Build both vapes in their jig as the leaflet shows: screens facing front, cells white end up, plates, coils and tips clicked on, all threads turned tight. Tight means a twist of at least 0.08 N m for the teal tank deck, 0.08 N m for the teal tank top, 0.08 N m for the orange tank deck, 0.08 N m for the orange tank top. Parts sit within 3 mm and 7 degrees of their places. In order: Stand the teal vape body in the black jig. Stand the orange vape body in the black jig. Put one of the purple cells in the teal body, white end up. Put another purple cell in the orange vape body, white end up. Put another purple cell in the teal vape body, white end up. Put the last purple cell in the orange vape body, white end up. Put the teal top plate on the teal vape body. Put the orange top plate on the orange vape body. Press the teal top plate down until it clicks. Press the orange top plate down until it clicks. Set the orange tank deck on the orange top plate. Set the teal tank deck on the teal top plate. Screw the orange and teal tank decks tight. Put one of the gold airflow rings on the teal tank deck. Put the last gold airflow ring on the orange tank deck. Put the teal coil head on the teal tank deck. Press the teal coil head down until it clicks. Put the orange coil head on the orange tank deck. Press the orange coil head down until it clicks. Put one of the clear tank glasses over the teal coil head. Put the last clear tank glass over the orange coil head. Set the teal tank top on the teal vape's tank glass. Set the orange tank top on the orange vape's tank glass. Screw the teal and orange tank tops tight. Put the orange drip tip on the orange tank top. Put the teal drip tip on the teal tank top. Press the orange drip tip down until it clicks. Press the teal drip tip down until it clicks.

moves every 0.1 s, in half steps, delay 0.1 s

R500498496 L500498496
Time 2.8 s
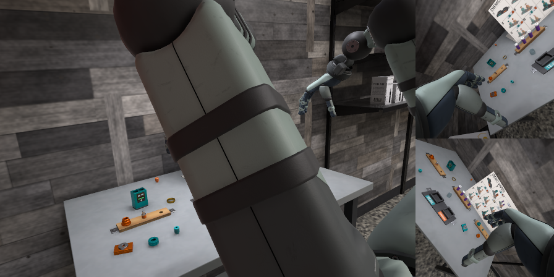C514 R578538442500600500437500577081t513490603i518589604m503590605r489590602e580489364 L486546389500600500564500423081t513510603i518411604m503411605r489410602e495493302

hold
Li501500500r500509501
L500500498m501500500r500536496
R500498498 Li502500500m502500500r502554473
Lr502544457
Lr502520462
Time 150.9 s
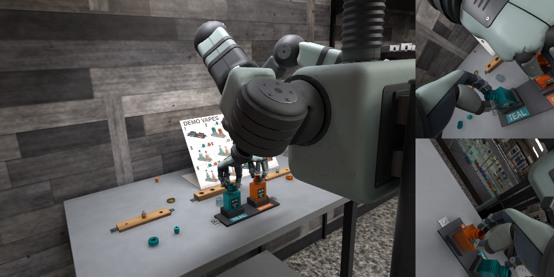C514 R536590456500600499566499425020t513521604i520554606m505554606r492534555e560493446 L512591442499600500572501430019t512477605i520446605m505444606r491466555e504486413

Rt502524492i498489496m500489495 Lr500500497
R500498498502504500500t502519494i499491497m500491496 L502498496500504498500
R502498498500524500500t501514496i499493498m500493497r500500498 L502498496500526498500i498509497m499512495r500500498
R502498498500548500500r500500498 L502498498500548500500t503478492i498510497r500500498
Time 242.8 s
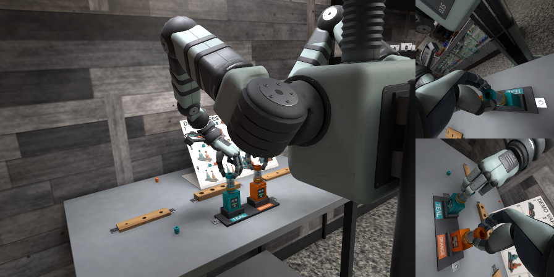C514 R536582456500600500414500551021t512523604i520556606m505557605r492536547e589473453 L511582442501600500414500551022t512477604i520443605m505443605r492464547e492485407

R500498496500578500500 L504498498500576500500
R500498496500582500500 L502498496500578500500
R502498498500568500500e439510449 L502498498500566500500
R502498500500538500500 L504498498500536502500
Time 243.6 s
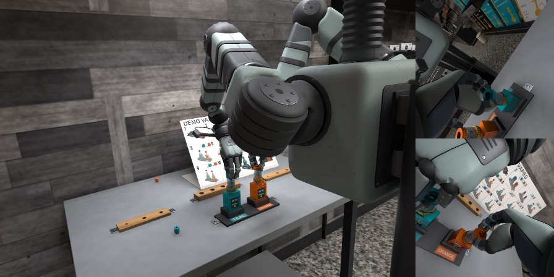C514 R536581456500600500464500593021t512522604i520556606m505557605r492536547e570472437 L511582443500600499464500593022t512477604i520443605m505443605r492464547e510487414

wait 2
Rt501505499i500497499m500497499 Lt500495499i500503500m500503499
Rt499500500i500499500m500499500 Lt500501500i500501500m500501500
Rt500499500i500501500m500501500 Li500499500m500499500
hold
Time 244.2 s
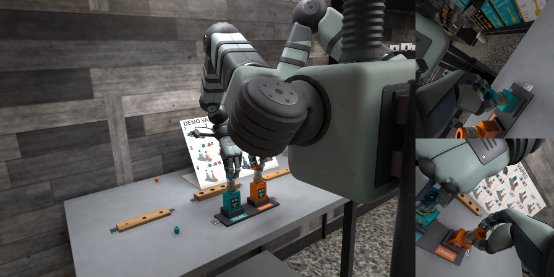C514 R536581456500600500464500593024t512521604i520557606m505557605r492536547e570472437 L511582442500600499464501593024t512479604i520442605m505442605r492464547e510487414

Rt500499500i500501500m500501500 L502498498t500500499i500499500m500499500
Ri500502500m500501500 Lt500501500i500499500m500499500
Rt500495500i499506500m500505500 Lt500505500i500495500m500495500
Rt500493500i499510499m500508500r500499504 Lt500508500i500492500m500493500r500501504
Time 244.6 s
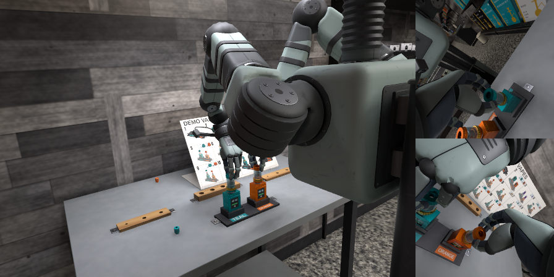C514 R536581456500600500464500593028t512519604i520560606m505560605r492536547e570472437 L511581442500600499464501593028t512480604i520440605m505440605r492464547e510487414

Rt501494500i500506500m500506500 Lr500502505
Rr500499504 Li500497500r500502506
Rr500499504 Lt501502500r500501505
Rr500499504 Li500501500
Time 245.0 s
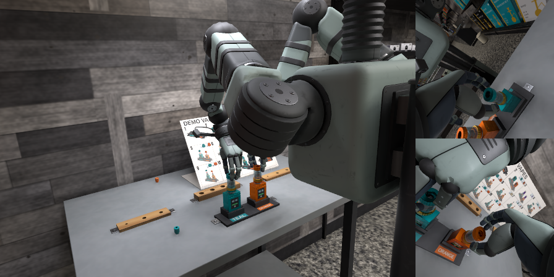C514 R536581456500600500464500593040t513513604i520566606m505566605r492535552e570472437 L511581443500600499464501593040t512487604i520434605m505434605r492467553e510487414

hold
Rr500500502
Lr500500501
hold
R500500498500486500500 L500500498500486500500
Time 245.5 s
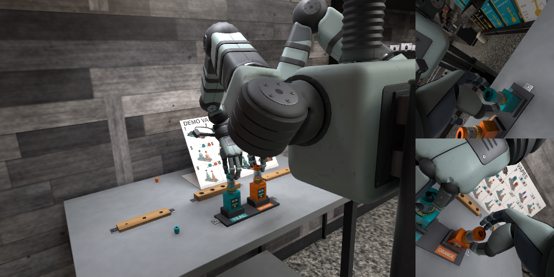C514 R536581456500600500464500593040t513513604i520566606m505566605r492534555e570472437 L511581443500600499464501593040t513487604i520435605m505434605r492467555e510487414

R500500498500462500500 L500500498500462500500
R502500498500442500500 L500500498500442500500
R502500498502428502500e567494554 L498498498502428500500
R502500498502420502500e572492546 L500498498502420500500
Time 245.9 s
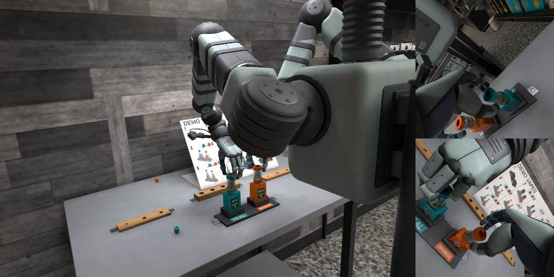C514 R536582456500600500432500573040t513513604i520566606m505566605r492534555e580471446 L511582443500600500432500573040t513487604i520435605m505434605r492467556e498486410

R500498498502418500500 L500498496500418500500
R500496498502420500500 L500498494500420500500
R502498500500416500500 L500500496500418500500
R502500500500406500500 L500500498500410502500
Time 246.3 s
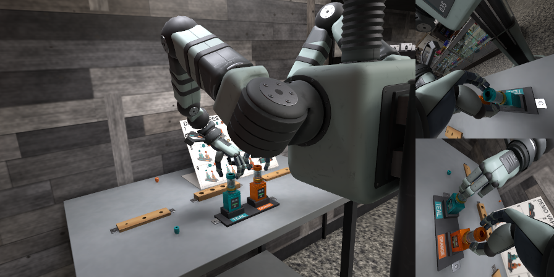C514 R536582456500600500401500514040t513513604i520566606m505566605r492534555e597474458 L511582442500600500401500514040t513487604i520435605m505434605r492467556e484484401

R502500498500398500500 L500498498500400502500
R500498498500396502500 L502498494500398500500
R500498498500396502500 L502498494502398500500e465486446
R500498498502396500500 L500498496502398500500
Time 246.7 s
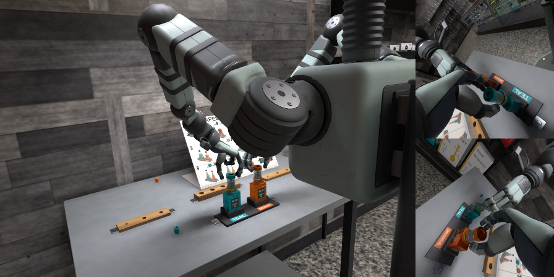C514 R536582456500600500413499451040t513513604i520566606m505566605r492534555e601480464 L511582442500600500413500451040t513487604i520435605m505434605r492467556e475479389

R500498498502396500500 L502498498500396502500
R500498498500396500500 L504500498500396502500
R502500498500400500500 L504500498502402502500
R504500498500412498500 L504498498502412502500e558474533
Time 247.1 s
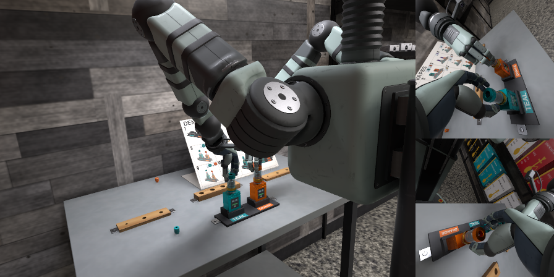C514 R536581456499600500469500405040t513513604i520566606m505566605r492534555e587484462 L511582441500600500469500405040t513487604i520435605m505434605r492467556e480474387

R504498498500420498500 L504498498500420500500
R502498498500422500500 L504496500500422500500
R502500498500424500500 L504498500500424502500e619484552
R502500498500424500500 L504498500502422502500e600502547
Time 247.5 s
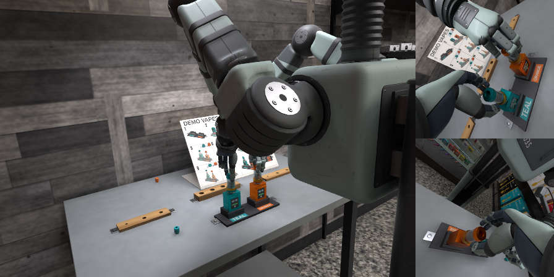C514 R536581456500600499532499405040t513513604i520566606m505566605r492534555e573486455 L512582441500600499530500405040t513487604i520435605m505434605r492467556e500469397

R500500498502422500500 L504498500502420500500e588512541
R498500498502424500500 L502498500502422500500e564520537
R498498496500452500500 L500498498502448502500
R500498496500482500500 Le503512510
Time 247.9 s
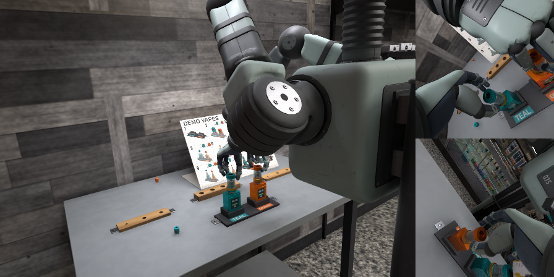C514 R536581456500600499568500427040t513513604i520566606m505566605r492534555e561487444 L512582441500600500567500426040t513487604i520435605m505434605r492467556e514472404

L500500500500496500500
hold
L502498498
hold
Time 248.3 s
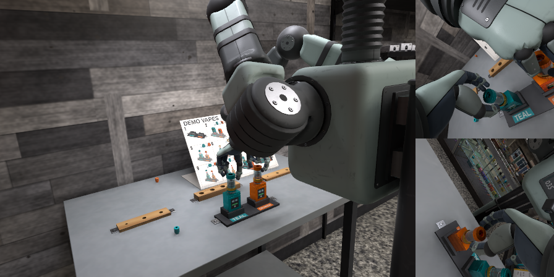C514 R536581456500600500569500428040t513513604i520566606m505566605r492534555e561487444 L512582442500600500568500427040t513487604i520435605m505434605r492467556e513472404

hold
hold
R504500498 L502500496
hold
hold
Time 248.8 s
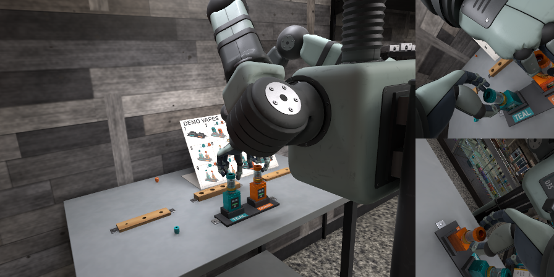C514 R536581456500600500569500428040t513513604i520566606m505566605r492534555e561487444 L512582441500600500568500427040t513487604i520435605m505434605r492467556e513472404

hold
R500498498t500503500i500495500m500496500 L500496498t500496500i500503500m500504500
Rt500505500i500494500m500495500 Lt500495500i500505500m500505500
Ri500494500m500495500 L500496500m500505500
Rt500504500i500493500m500495500 Lt500496500i500505500m500505500
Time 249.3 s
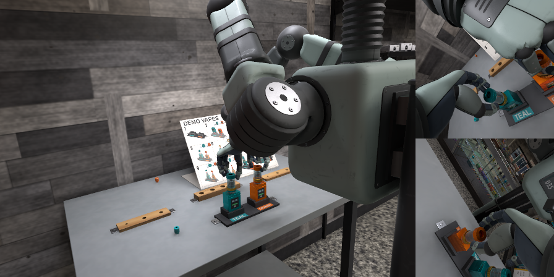C514 R536581456500600500569500428031t513517604i520560606m505561605r492534555e561487444 L512581441500600500568500427032t513483604i520439605m505438605r492467556e513472404

Rt500504500i500493500m500495500 Lt500497500i500504500m500505500
Rt500504500i500493499m500495500 Lt500497500i500504500m500505500
Rt500504500i500498499m500495500 Lt500497500i500504500m500505500
Rt500499500m500495500 Lt500497500i500504500m500500499
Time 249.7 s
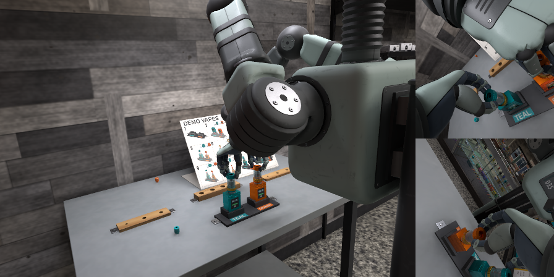C514 R536581456500600500569500428023t513519605i520555606m505556606r492534555e561487444 L512581442500600500568500427024t513480604i520443605m505443606r492467556e513472404

Rt500502500i500497500m500499500 Lt500501500i500505500
R500500498500504500500t500507499i499495499m500498499r500500499 L502500496500504500500t500499500i499500500m500502499
R500500498500526500500t501512498i499494499m500497498r500500497 L502500496500524500500t500495499i499502499m500505499r500500499
R502500498500550500500i499494498m500496498 L500500498500548500500t500491498i499502499m500506499r500500497
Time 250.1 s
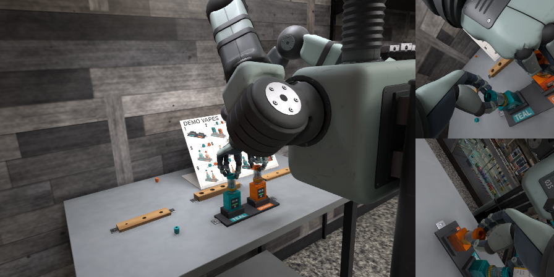C514 R536581456500600500564500423022t512520605i520555606m505555605r492534554e563487446 L512581441500600500563500423023t513480604i520445605m505444605r492467556e511472403

R502498498500566500500t501512497i499492498m500495498 L500500498500566500500t500493498m500504499
R502498498500572500500t502512497r500500498 L500500498500574500500t500493498i500503499
R502498498500576500500r500500498 L500500496500576498500t500492499m500505499r500500498
R500498498500576500500m500494498r500500498 L498500496500576498500t500491498i500504499r500500498e375530439
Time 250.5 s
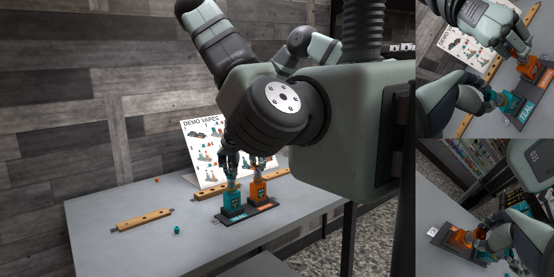C514 R536582456500600500511500401021t512521604i521554606m505554605r492534551e575486456 L512581441501600500512500401021t514479604i520445605m505445605r492466552e489473395

R500498498500578500500t503512497r500500498 L498500496500578500500t500490498m500506498r500500498e415520445
R502498498500584500500r500500498 L498502498500586500500r500500498e440518457
R506500498500594500500i498492498r500500498 L500502498500596500500i499505499r500500498
R504500498500600500500 L498500498500602500500t499491498r500499498
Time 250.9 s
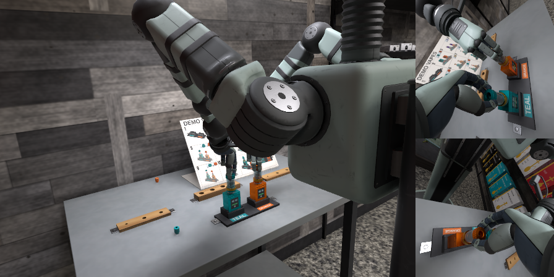C514 R536582456500600500458500409021t512521604i520554606m505554605r492534549e589483462 L511581442500600500458500409021t514479604i520445605m505445605r492466550e474477385

R502500498500602500500e573488516 L498502498500604498500
R502500498500602502500r500501499 L496502500498604498500
R504500498500602502500 L498502500498604500500r500499499
R504500498500602500500 L500502500500604500500
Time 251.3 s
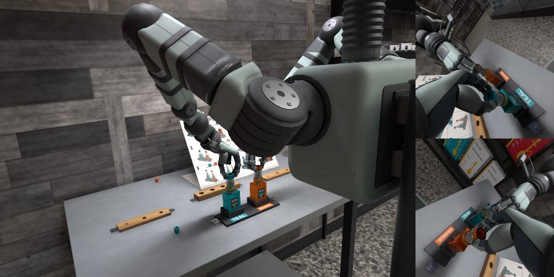C514 R536582455500600500404500471021t512521604i520555606m505554605r492535548e602480464 L511581442500600501405501470021t514479604i520446605m505445605r492465548e473482388

R502500498500602500500 L500502498500604500500
R500500498500598500500r499501499 L500502498498600500500r500499499
R500500498500590500500e440474461 L500500498498592502500
R500500498500582500500 L500500498498584502500
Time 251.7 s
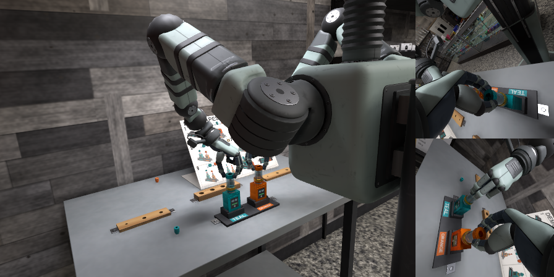C514 R536582456500600500405500531021t513521604i520555606m505554605r491536547e596474458 L511581442501600501405501531021t514479604i520446605m505445605r492464547e483484401

R500500496500580500500 L502502498498582502500
R502500496500578500500e398484418 L502502498498580500500
R502500496498578500500e419504442 L502500498500578500500
R502498498498580500500e427512446 L504500498500580502500
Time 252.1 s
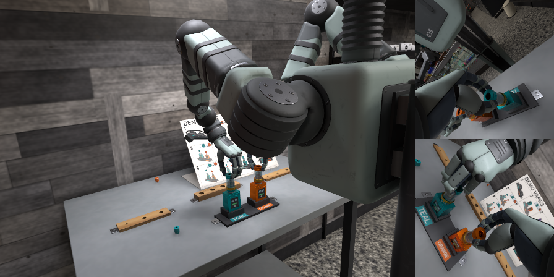C514 R536582456500600500436500577021t513521604i520555606m505554605r491536547e577471443 L511582442502600500437501578021t513479604i520446605m505445605r492464547e498486410

R502498500500568500500 L506500500500568502500
R500498498500538500500 L504500500500536502500
R500498498500514500500
hold
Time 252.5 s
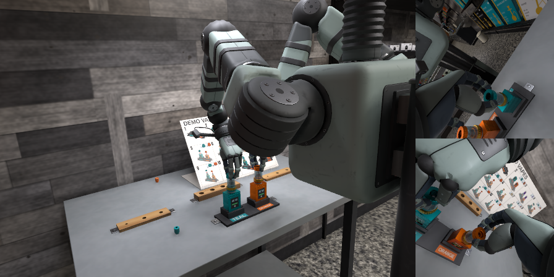C514 R536582456500600500464500593021t513521605i520555606m505554605r491536547e569472436 L511581442501600500464500593021t513479604i520446605m505445605r492464547e508486414

L502500498498500502500
hold
hold
hold
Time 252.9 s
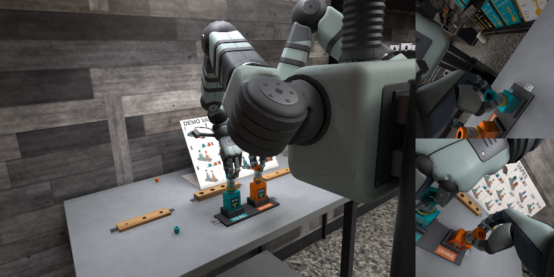C514 R536582456500600500464500593021t513521605i520555606m505554605r491536547e569472436 L511581442500600499463501593021t513479604i520446605m505445605r492464547e509486414

Rt501507499i499495499m500497499 Lt499495499i500502500m500504499
Rt500501500i500499500m500499500 Lt500499500i500501500m500501500
Rt500499500i500501500m500501500 Lt500501500i500499500m500499500
hold
Rt500499500i500501500m500501500 Lt500501500i500499500m500499500
Ri500501500m500501500 Lt500501500i500499500m500499500
Rt500496500i500505500m500505500 Lt500505500i500495500m500495500
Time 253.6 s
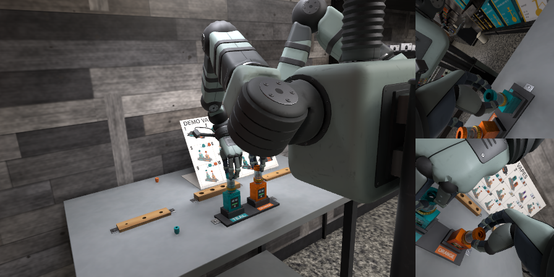C514 R536581456500600500464500593026t512518605i520557606m505556606r491536547e570472436 L511582442500600499463501593026t513481604i520443605m505442605r492464547e509486414

Rt500493499i500509499m500509499r500499504 Lt500507500i499489500m500491500r500501504
Rt500494500i500508499m500509500 L502498498t499506500m500493500r500502505
Rt500497500r500500505 Lt499503500i500495500r500502506
Rm500502500r501499505 Lr500501504
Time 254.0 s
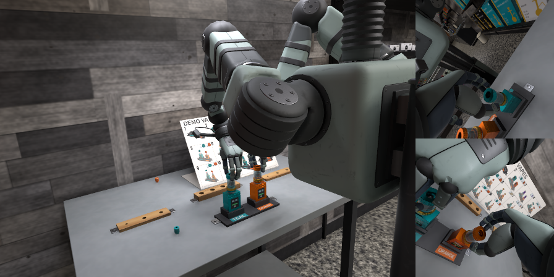C514 R536581456500600500464500593040t512512605i520565605m505565605r491535551e570472436 L511582442500600499464501593040t513487604i519434606m505435605r492466552e509486414

Lr500500503
Rt500501500r500499503 Li500501500r500500502
L500500498
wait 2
R500500498500488500500 L502500498502490500500
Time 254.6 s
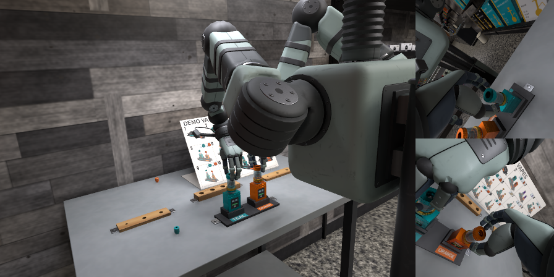C514 R536581456500600500464500593040t512513605i520566605m505565605r491534555e570472436 L511582442500600499463501593040t512487604i520434606m505435605r492466555e509486414

R500500498500464500500 L502500498502466500500
R502500498500442500500 L500498498500442500500
R502500498502428500500e567494556 L498498498498428500500
R502500498502422500500e570492546 L498498498500420500500
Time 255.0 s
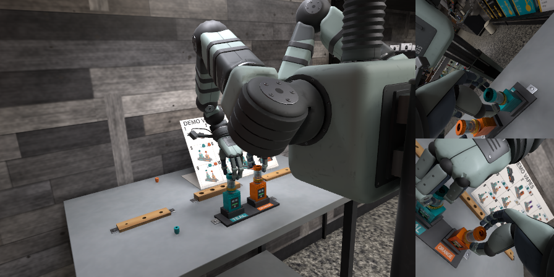C514 R536582456501600500433500574040t512513605i520566605m505565605r491534555e579471445 L511582442500600500433501574040t512487604i520434606m505435605r492466555e497486410

R500498498502420502500e581504558 L498498496500418502500
R500496498500420502500 L500498496500422502500
R502498500500416500500 L502498496500418500500
R502500500500408500500 L502498498502408500500e429496438
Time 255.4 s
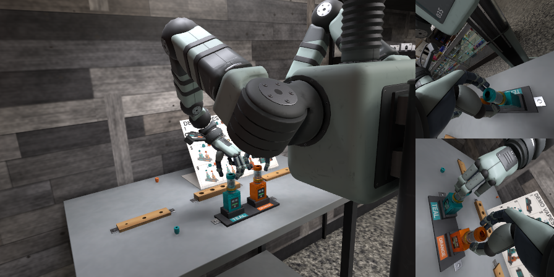C514 R536582456500600500403500524040t512513605i520566605m505565605r491534555e596473457 L511582442500600500403500523040t512487604i520434606m505435605r492466555e482484400

R500500498500400500500 L500500496502402500500
R500498498502396500500 L498498494500398500500
R500498498502396502500 L500498494500398500500
R500498498500396502500 L502498496500396502500
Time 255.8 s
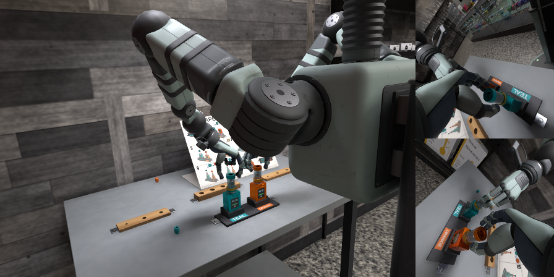C514 R536582456500600500412500453040t512513605i520566605m505565605r491534555e600479463 L511582441500600500412500452040t512487604i520434606m505435605r492466555e471482387

R502500498500396500500 L504498498500396502500
R502500498500396498500 L504498500502396502500
R502498498500400498500 L504498498502402502500e537476520
R502498498500410500500 L504498498502410502500e552476537
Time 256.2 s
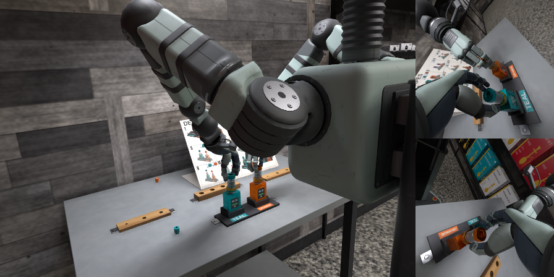C514 R536582456500600500459500409040t512513605i520566605m505565605r491534555e587483461 L511582441500600500460500409040t512487604i520434606m505435605r492466555e475477385

R502498498500420500500 L504498498502418500500
R502500498500424500500 L504498500502422500500
R502500498500424500500 L504498500500422500500
R502500498500424500500 L504498500500422502500e627486555
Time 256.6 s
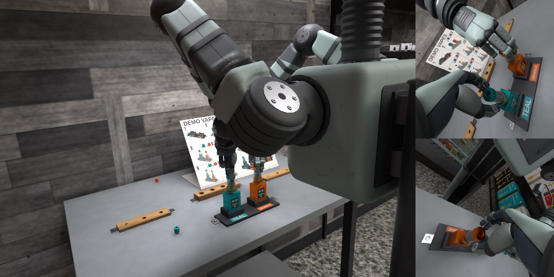C514 R536582456500600499517499401040t512513605i520566605m505565605r491534555e573486455 L512582441500600500517500401040t512487604i520434606m505435605r492466555e496471396

R502498498502422500500 L504498500500420502500
R500500498502424500500 L502498500502420500500e588512535
R498498498500448500500 L500498500502444500500
R498498496500480500500 L500498498
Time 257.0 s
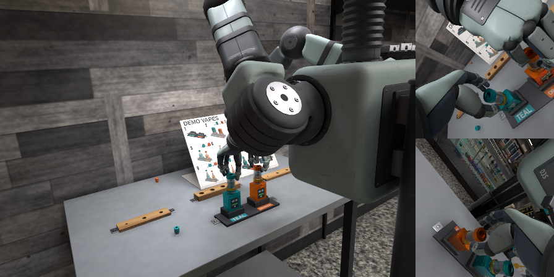C514 R536581456500600499567500426040t512513605i520566605m505565605r491534555e562488445 L512581441500600500568500427040t512487604i520434606m505435605r492466555e514472403

hold
R502500498500500500500
hold
hold
